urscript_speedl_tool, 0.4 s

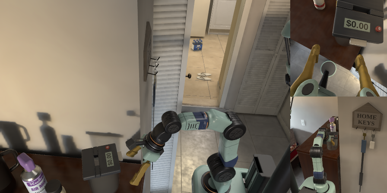R -44 656 475, -54 84 -10, -17 1 99, 100. Camera 2077, 0 60 80, 100 0 0

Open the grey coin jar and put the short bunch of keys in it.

speedl(in_tool([0.021, 0.041, 0.025, 0.10, 0.57, -0.11]), a=5)
rq_move(183)
